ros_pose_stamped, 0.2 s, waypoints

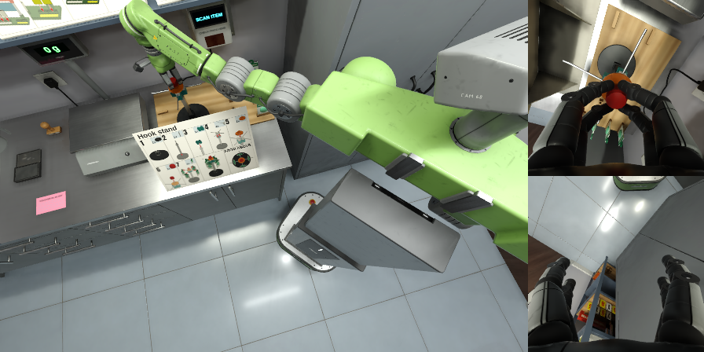R 579 -210 142, 0 0 -100, 0 100 0, 126, tips 18 -74 147, 18 74 147, -18 74 147, -18 -74 147. L -26 818 284, 0 0 -100, 32 95 0, 4, tips 19 10 146, 18 -10 146, -18 -10 145, -18 10 146. Base. Camera -322 165 1032, 24 20 -95, 58 -81 -2
right_pose: {position: {x: 0.5787, y: -0.2105, z: 0.1423}, orientation: {x: 0.000, y: -1.000, z: 0.000, w: 0.001}}
right_gripper: {position: 0.1261}
right_thumb: {thumb_x: 0.0184, thumb_y: -0.0738, thumb_z: 0.1467}
right_index: {index_x: 0.0184, index_y: 0.0736, index_z: 0.1467}
right_middle: {middle_x: -0.0184, middle_y: 0.0736, middle_z: 0.1467}
right_ring: {ring_x: -0.0184, ring_y: -0.0736, ring_z: 0.1467}
left_pose: {position: {x: -0.0256, y: 0.8181, z: 0.2836}, orientation: {x: -0.161, y: -0.987, z: 0.001, w: 0.002}}
left_gripper: {position: 0.0038}
left_thumb: {thumb_x: 0.0191, thumb_y: 0.0096, thumb_z: 0.1460}
left_index: {index_x: 0.0184, index_y: -0.0102, index_z: 0.1463}
left_middle: {middle_x: -0.0184, middle_y: -0.0096, middle_z: 0.1455}
left_ring: {ring_x: -0.0184, ring_y: 0.0103, ring_z: 0.1457}
base: {forward: 0.0000, left: 0.0000, turn_left: 0.000}

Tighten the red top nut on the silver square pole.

right_pose: {position: {x: 0.5788, y: -0.2103, z: 0.1423}, orientation: {x: 0.000, y: -1.000, z: 0.000, w: 0.001}}
left_pose: {position: {x: -0.0254, y: 0.8184, z: 0.2818}, orientation: {x: -0.158, y: -0.987, z: 0.002, w: 0.002}}
left_gripper: {position: 0.0077}
left_thumb: {thumb_x: 0.0181, thumb_y: 0.0126, thumb_z: 0.1470}
left_index: {index_x: 0.0184, index_y: -0.0122, index_z: 0.1463}
left_middle: {middle_x: -0.0184, middle_y: -0.0126, middle_z: 0.1465}
left_ring: {ring_x: -0.0184, ring_y: 0.0123, ring_z: 0.1467}
base: {forward: 0.0001, left: 0.0000, turn_left: 0.000}
